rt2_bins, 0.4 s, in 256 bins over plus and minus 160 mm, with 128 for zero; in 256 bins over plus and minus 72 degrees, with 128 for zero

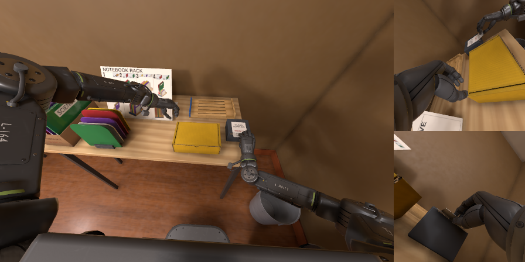R 546 -196 85, 88 -2 -47, 47 -1 88, 0, tips 12 34 105, 18 44 105, 3 44 104, -10 59 102, -23 60 92. L 606 147 150, 7 -16 -98, -41 90 -18, 19, tips 13 -24 105, 18 -56 105, 4 -55 105, -10 -57 102, -23 -57 92. Base. Head 3 50. Camera 132 4 606, 64 3 -77, 5 -100 0

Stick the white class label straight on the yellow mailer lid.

0 121 132 173 128 128 128 255 128 129 126 128 127 127 128 126 126 128 128 128 128 128 128 128 128 128 128 128 128 239 128 123 128 128 133 128 128 134 128 128 133 128 128 134 128 128 128 128 128 128
